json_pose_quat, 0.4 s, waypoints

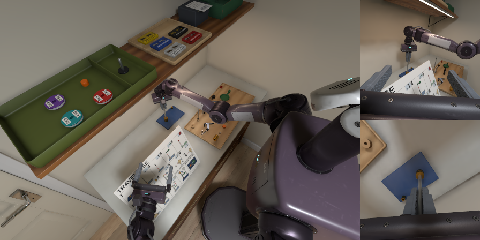R 680 -302 163, 0 0 -100, 74 67 0, 9. L 479 111 346, 28 -96 -8, -96 -28 3, 110. Base. Camera 272 276 988, 27 -52 -81, -92 -40 -5
{"right": {"position": [0.680, -0.302, 0.163], "rotation": [0.003, 0.404, 0.915, -0.001], "gripper": 0.009}, "left": {"position": [0.479, 0.111, 0.346], "rotation": [0.415, 0.594, -0.432, 0.538], "gripper": 0.110}, "base": [0.000, 0.000, 0.000]}

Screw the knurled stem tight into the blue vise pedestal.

{"right": {"position": [0.680, -0.303, 0.163], "rotation": [0.003, 0.510, 0.860, 0.002], "gripper": 0.000}, "left": {"position": [0.480, 0.112, 0.346]}}
